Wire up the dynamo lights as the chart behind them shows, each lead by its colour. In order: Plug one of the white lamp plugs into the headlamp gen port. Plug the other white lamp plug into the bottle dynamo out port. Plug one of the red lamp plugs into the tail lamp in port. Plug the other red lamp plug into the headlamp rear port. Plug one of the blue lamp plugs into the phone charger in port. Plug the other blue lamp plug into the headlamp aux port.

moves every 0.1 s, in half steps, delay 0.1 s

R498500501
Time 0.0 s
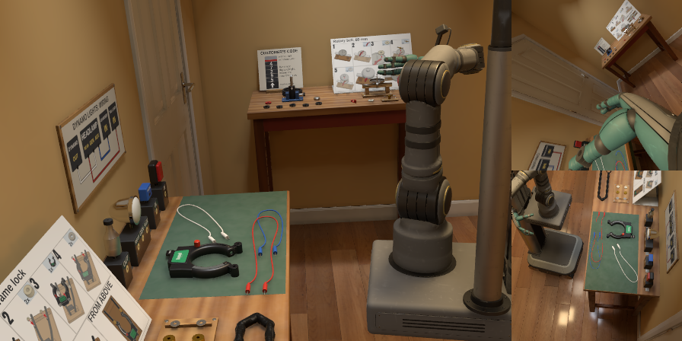C521 R579579632400492506503542591081t513490603i518589604m503590605e580572540

B502497500
B506491500
B511481500
B517471500
B523462500
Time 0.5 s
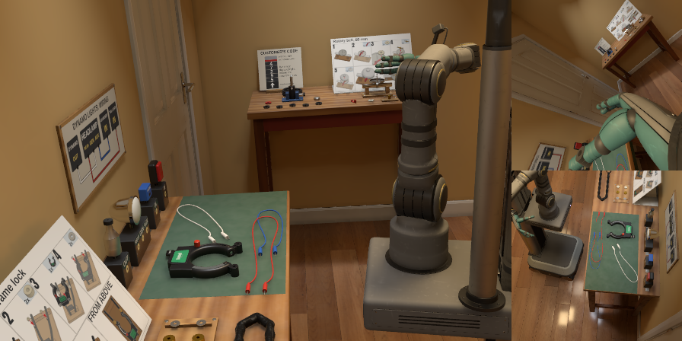C521 R577579639400492506503542591081t513490603i518589604m503590605e577572548

B528455500
B532448500
B535443500
R498500504 B537440500
B537439500
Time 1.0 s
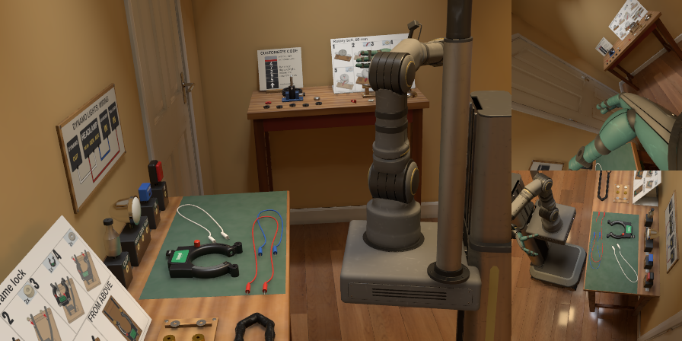C521 R567579669400492506503542591081t513490603i518589604m503590605e568572577

B537440500
B535442500
B533446500
B530451500
B526458499
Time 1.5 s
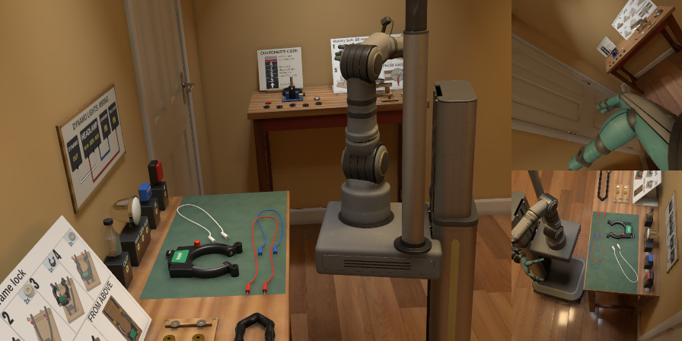C521 R558579699400492506503542591081t513490603i518589604m503590605e559572604

B520466499
B515476500
B509486501
hold
hold
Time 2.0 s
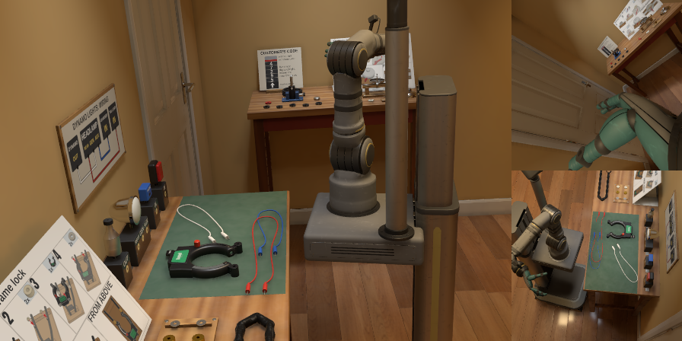C521 R552579714400492506503542591081t513490603i518589604m503590605e553572621

hold
hold
hold
R498496501
R498484501e500486500
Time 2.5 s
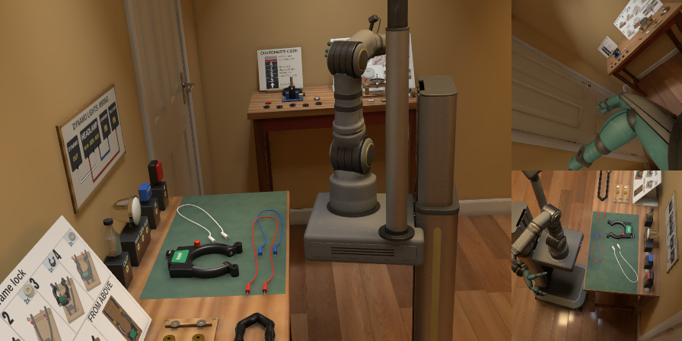C521 R553579713400492506503542591081t513490603i518589604m503590605e553572621

R498468501e500468500
R497452503e500452500
R497444500e500448500
R497446500e500448500
R497458500e500454500
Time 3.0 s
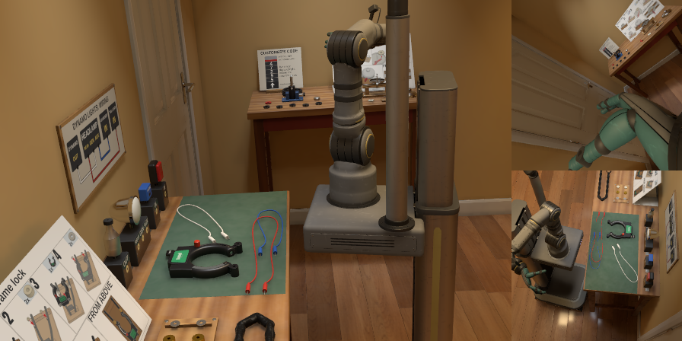C521 R553569713400492506503542591081t513490603i518589604m503590605e553563621

Re500470500
hold
hold
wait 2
Ri499500500m500493500
Ri497500500m500474495
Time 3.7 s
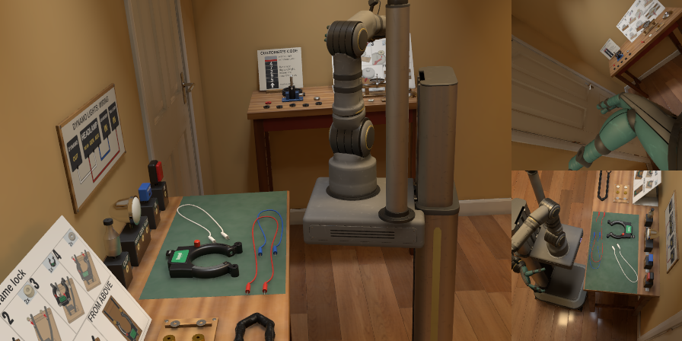C521 R553567713400492506503542591081t513490603i518589604m503589605e553559621

Ri496500500m501455478
Ri496500500m502456461
Rm501473463
Rm500490478
Rm501498494
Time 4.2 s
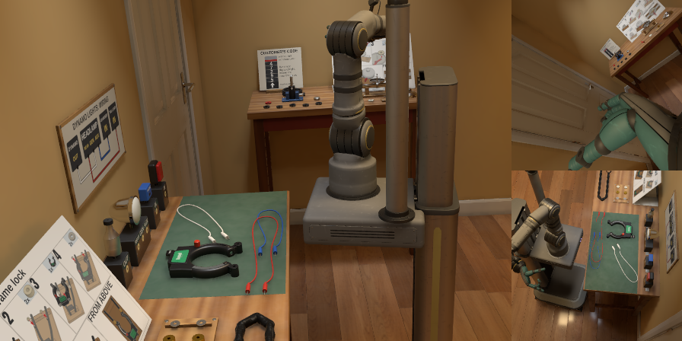C521 R553567713400492506503542591061t513490603i513588604m505538567e553559621

Rm500499497
R497500503
R485512510499496496500m500500498
R454542523495484488500
R407586539492468475500
R353634543492448460500
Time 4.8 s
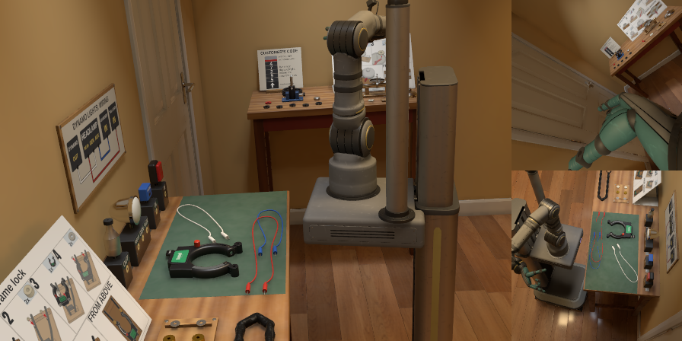C521 R549571715400496501500543590060t513489603i513588604m505537563e555559624

R300678527497426447500
R255710489508404441500
R226728432521380441500
R216730368536360449500e474532621
R226718305548344464500e451544619
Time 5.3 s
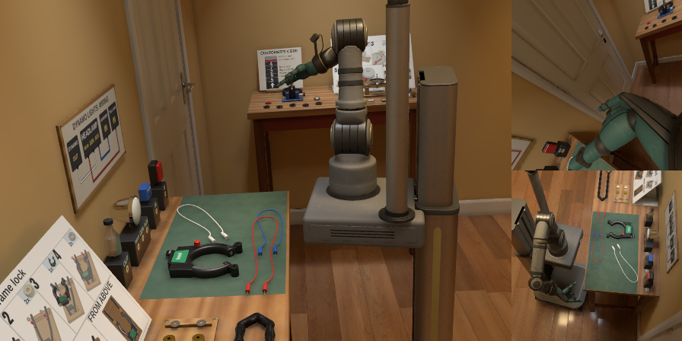C521 R503613711426534442460547579060t513489603i513588604m505537563e555562646

R254692257556338489500e432554609
R294658227557340512500e414562591
R336622218553350532500e406564569
R376586228545366544500e407562547
R410554257534388550500e415556530
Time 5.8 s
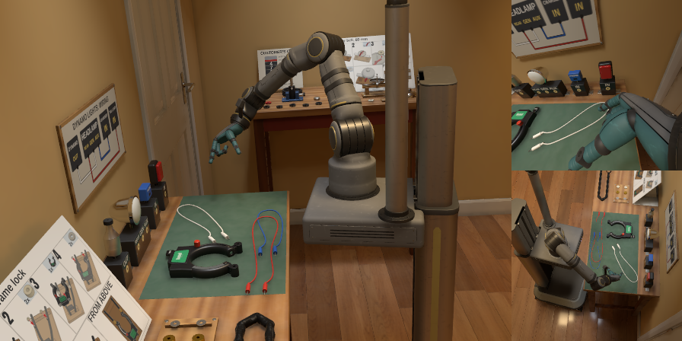C521 R459651657513567427403525506060t513489603i513588604m505537563e538575665

R440532302521412547500e430546517
R464516358514440538500e450534508
R481506419507466523500
R492500465
hold
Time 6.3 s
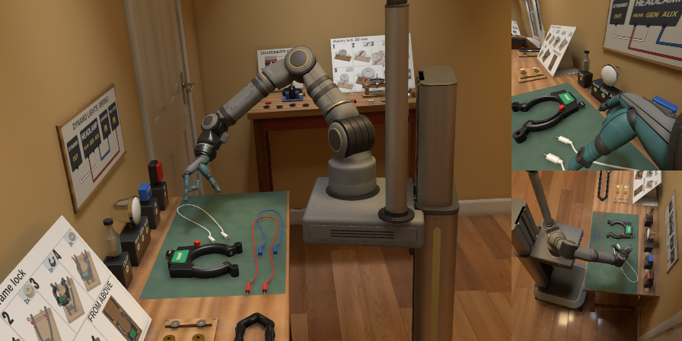C521 R450658623526581448410501457060t513489603i513588604m505537563e527582667

hold
hold
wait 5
R501502502t500505501i500495501
R502508499t500509500i500490496
R503516495t500511496i500488492
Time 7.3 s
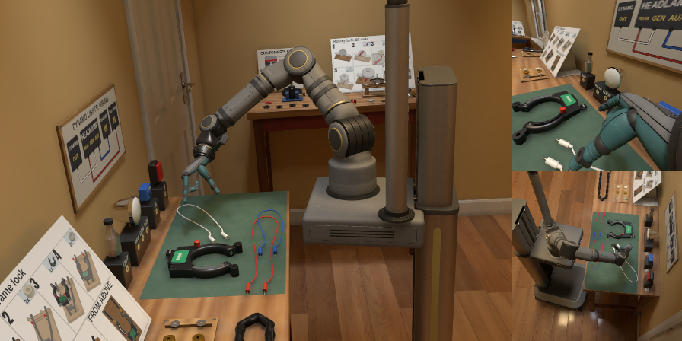C521 R449658622526582449410500455056t513492604i513584605m505537563e527582667

R505524491t500513489i500491489
R507528489t500512487i500491488
R507530489t500511490i500490493
R504530489t501511495i501489497
R504530489t501510498i501491499
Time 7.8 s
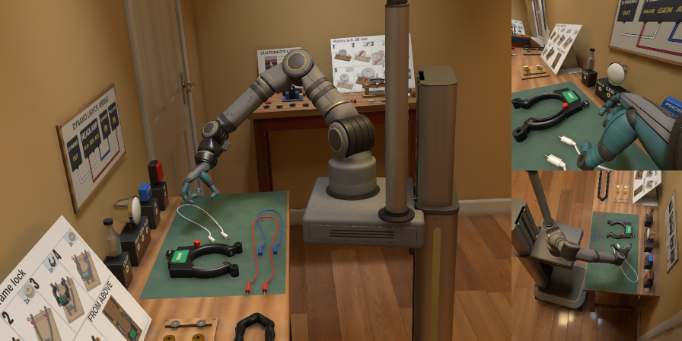C521 R450664620526582449411500455028t513511592i513566592m505537563e525585669

R505530488t501511499i501495500
R507530489i501495500
R507532489t500499500i500499499
R505532491t499497500i500496499m500500498
R504532489t500497500i500497500m500500499
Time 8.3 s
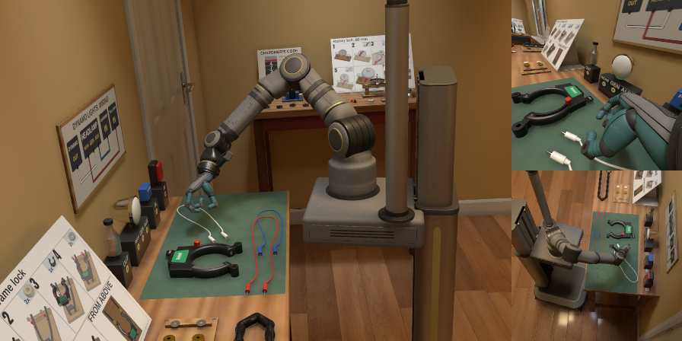C521 R452670617526582449410500455014t514521591i514558591m505537562e523588670

R505530491t500503500m500500501
R505526491t501504500m500500501
R505522493t500501500
R502516496t500502499i500497499m500500499
R500512497t500499500i500499500m500500501
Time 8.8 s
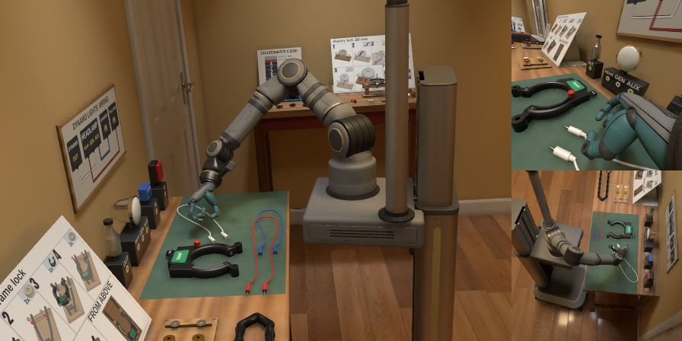C521 R453676615526582449410500455012t514522591i514555592m505537562e522592672

Rt500502499i500498499m500500499
Rt501501500i500502500m500500501
hold
Rt500500501
hold
R502500499501498502500
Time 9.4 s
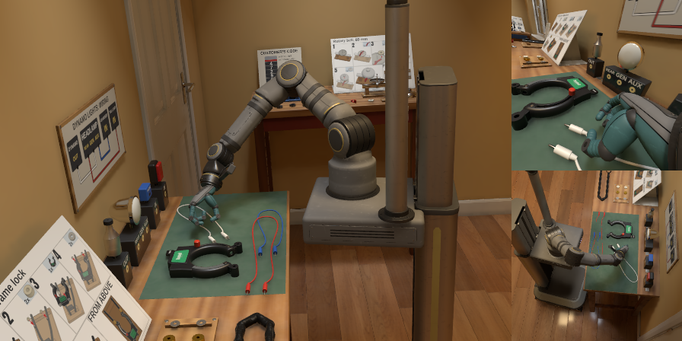C521 R453678615526582449410500455011t515523591i515556591m505536563e521592672

R502506493
R506514485505496503500
R508526475509494505500
R508534469514492507500
R508538472
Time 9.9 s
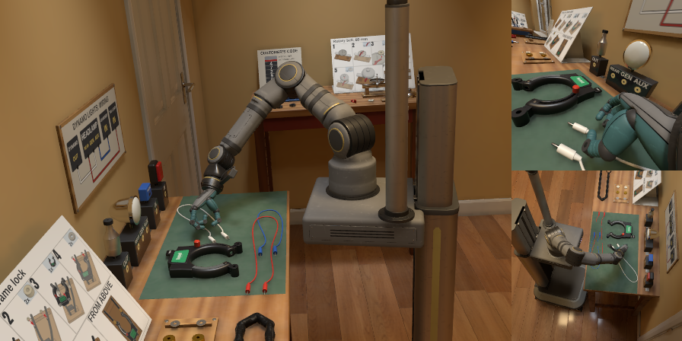C521 R454682612525585454412500452011t514523591i515556591m505536563e519593671

R508536478505496503500
R505528488
R503520495
R500510500503500500500
hold
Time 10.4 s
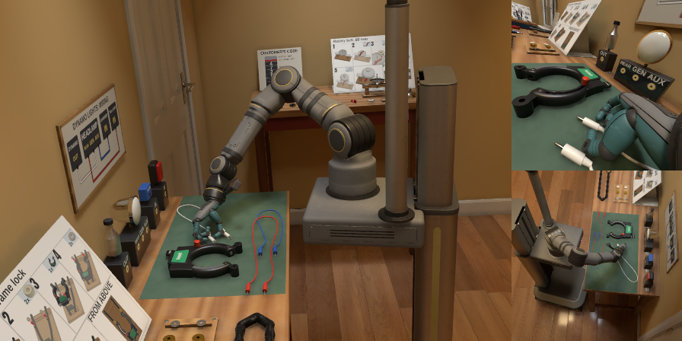C521 R455688609525586456413500451011t515523591i515556591m505536563e517596671

hold
hold
hold
Rt500505499i500496500
Rt500505500
Ri500495500
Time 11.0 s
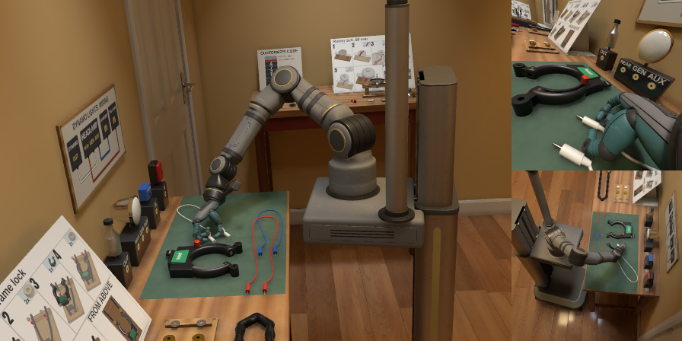C521 R455688609525587457413500451007t515526590i515554591m505536563e517596670

Ri501495500
Ri501495500
Rt500501500i501495500
Rt500499500i499500500
Rt500500499i500499499m500500499
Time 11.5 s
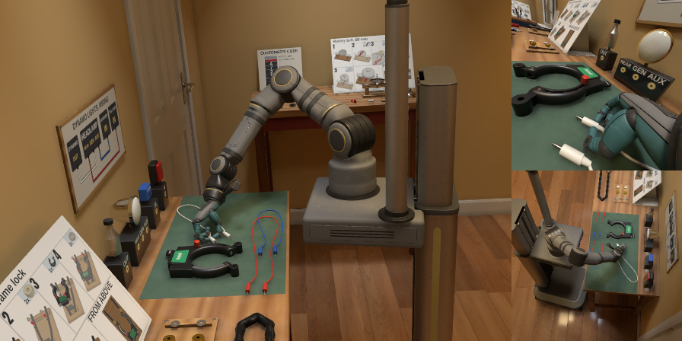C521 R455688609524587457413500451002t515528591i516548592m505536563e517596670

Rt500502498i500497498m500500497
Rt500505497i501494497
R500496500t500502498i500497498m500500497
R500486500t500502500i500498500m500500497
R500476500499506498500
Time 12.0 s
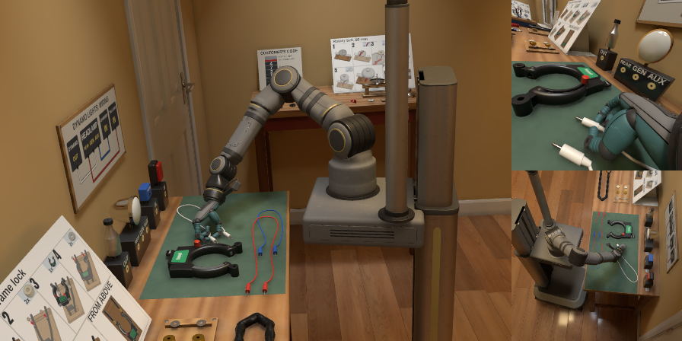C521 R455687609524587457413500451002t515528589i516547591m505537559e517595670

R500470500499518498500m500500497
R498468501497530497500t501503499i501497499
R497466500497538497500
R497466500497542497500
R496468498497544497500
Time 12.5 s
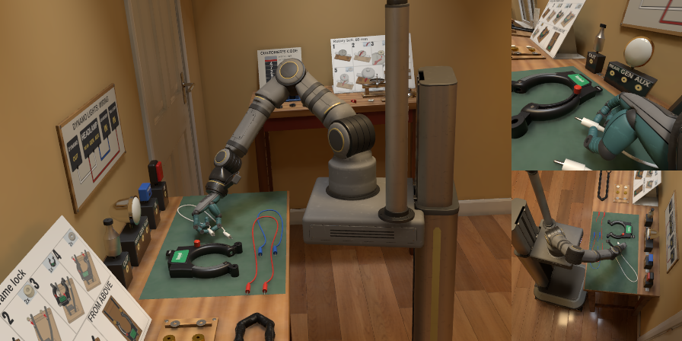C521 R454680608516586452405501470001t515528590i516547592m505537556e522589670

R494470500497544497500i500496498
R493472498497544497500t500503499i500497498
R492474496497544497500
R491474495497544497500
R491476495496544498500
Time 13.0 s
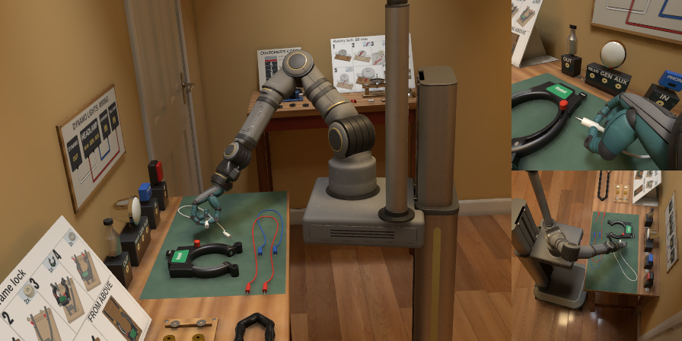C521 R452674608501585447400504503001t515528590i515547592m505537556e526584668

R489478493496544498500
R486480493497544497500
R485482492497544497500
R484484490497544497500e487486475
R484486490499544498500e482492476
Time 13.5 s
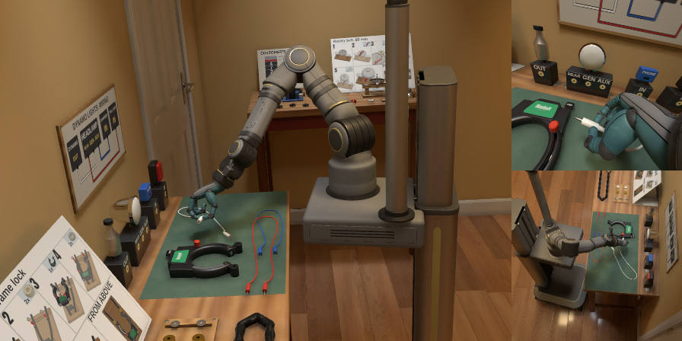C521 R449670606485584447407506536001t515528590i515547591m505537556e525580664

R482488491499544498500e477494472
R481488490499544498500e471496469
R480490488499544498500e467500467
R480494488499544496500e465504467
R478496490499544496500e460508465
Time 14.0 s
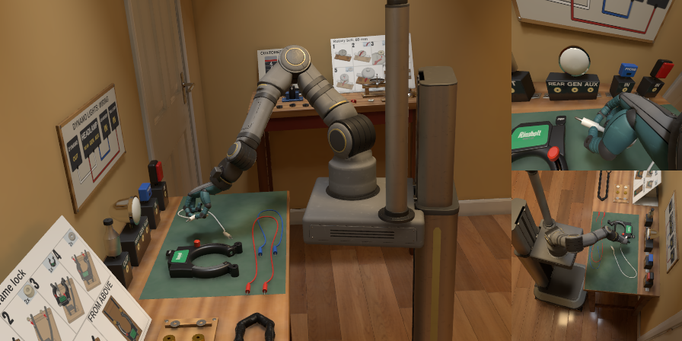C521 R444668604470583454424508564001t515528590i515547591m505537556e519580658

R478498490499544496500e458512465
R478498490500544497500e458518465
R477502488500546497500
R475502489500546497500
R475504489499544496500
